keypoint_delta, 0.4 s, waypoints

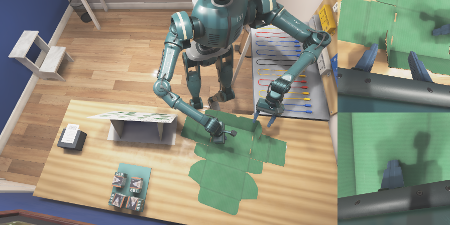R 203 1018 280, 42 90 -5, -12 0 -99, 0. L 378 912 327, -19 85 -49, -93 0 36, 62. Base. Camera 1035, -10 91 40, 99 11 0

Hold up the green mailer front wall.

R501509501498500502498500502 L477484475507537647486514484 B500500500
